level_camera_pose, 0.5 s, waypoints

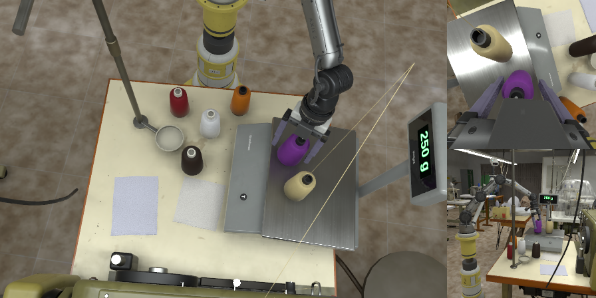R 212 853 318, -13 97 -22, -86 0 51, 77. Camera 1013, 5 94 35, 100 -5 0
R553713330487597478414500551077

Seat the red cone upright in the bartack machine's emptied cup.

R555696335486596477415500553077
